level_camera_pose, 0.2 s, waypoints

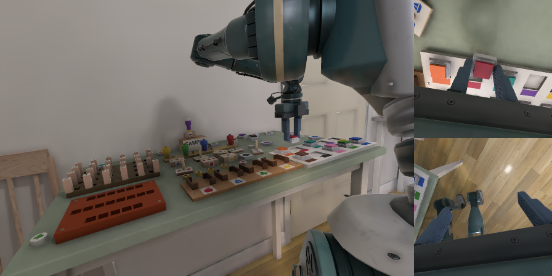R 717 -25 522, 0 100 0, 93 0 -36, 110. L 291 163 683, 0 100 1, 93 0 37, 36. Base. Camera 211, -2 20 98, 100 10 0
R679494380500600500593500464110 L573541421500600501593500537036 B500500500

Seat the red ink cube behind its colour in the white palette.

L573542415500600500591500541027
